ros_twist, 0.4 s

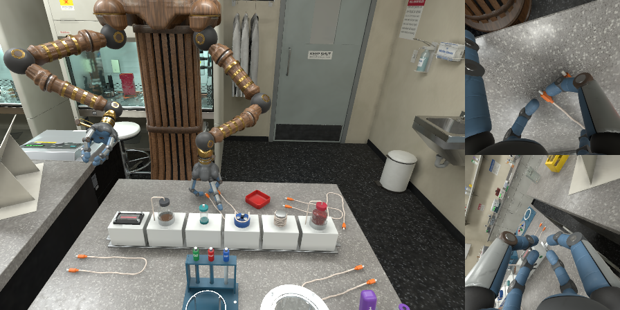R 638 -197 240, 88 -7 -47, -44 24 -87, 30, tips 0 -25 179, 25 0 179, 0 25 179, -24 0 179. L 558 270 11, -1 -1 -100, -51 86 0, 26, tips 0 23 163, 146 0 158, 0 -23 163, -146 0 157. Base. Camera 1661 394 812, -88 0 -47, -1 100 2

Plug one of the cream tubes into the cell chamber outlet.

right_twist: {linear: {x: 0.000, y: 0.000, z: 0.000}, angular: {x: 0.00, y: 0.00, z: 0.00}}
right_gripper: {position: 0.030}
right_thumb: {thumb_x: 0.000, thumb_y: 0.000, thumb_z: 0.000}
right_index: {index_x: 0.000, index_y: 0.000, index_z: 0.000}
right_middle: {middle_x: 0.000, middle_y: 0.000, middle_z: 0.000}
right_ring: {ring_x: 0.000, ring_y: 0.000, ring_z: 0.000}
left_twist: {linear: {x: -0.002, y: -0.001, z: -0.015}, angular: {x: 0.00, y: 0.00, z: 0.00}}
left_gripper: {position: 0.012}
left_thumb: {thumb_x: 0.000, thumb_y: -0.018, thumb_z: 0.000}
left_index: {index_x: 0.000, index_y: 0.000, index_z: 0.000}
left_middle: {middle_x: 0.000, middle_y: 0.016, middle_z: 0.001}
left_ring: {ring_x: 0.000, ring_y: 0.000, ring_z: 0.000}
cmd_vel: {linear: {x: 0.000, y: 0.000}, angular: {z: 0.000}}
